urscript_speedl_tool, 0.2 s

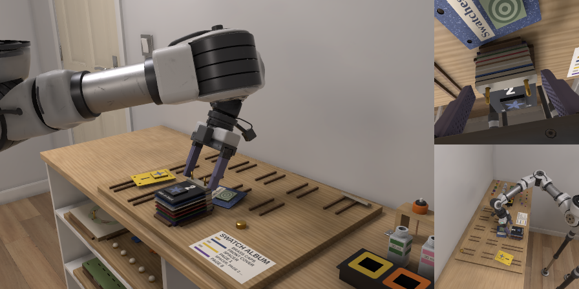R -46 358 829, -37 88 -30, 63 0 -78, 84. Base. Camera 448, -1 32 95, 100 2 0

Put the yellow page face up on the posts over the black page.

speedl(in_tool([-0.039, 0.000, -0.072, 0.00, 0.00, 0.00]), a=5)
rq_move(48)
set_base([0.000, 0.000, 0.00])
